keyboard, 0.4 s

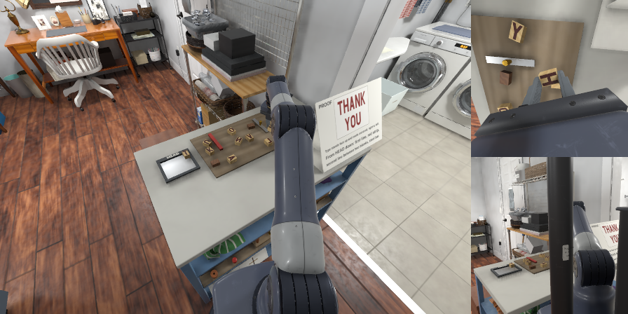R 175 599 753, 8 99 12, 80 1 -60, 35. Base. Head -12 47. Camera 688, 0 73 68, 100 0 0

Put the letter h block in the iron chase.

> a96 r23 s31 e5 x10
